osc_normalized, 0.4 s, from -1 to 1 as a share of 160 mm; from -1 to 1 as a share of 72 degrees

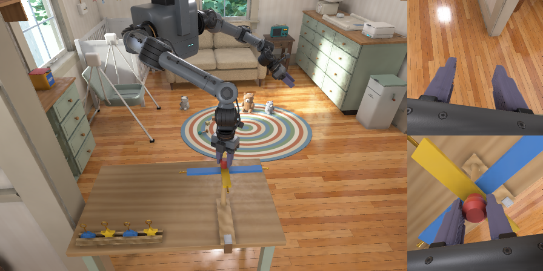R 620 -332 262, 0 -1 -100, 99 16 0, 33. L 529 425 295, 71 32 -63, 41 -91 0, 52. Base. Camera 1071 -949 937, -54 60 -58, 76 65 -3

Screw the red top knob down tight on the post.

[0.002, 0.001, -0.001, 0.000, 0.001, -0.618, 0.50, 0.000, 0.000, 0.000, 0.000, 0.000, 0.000, -0.12, 0.000, 0.000, 0.000]
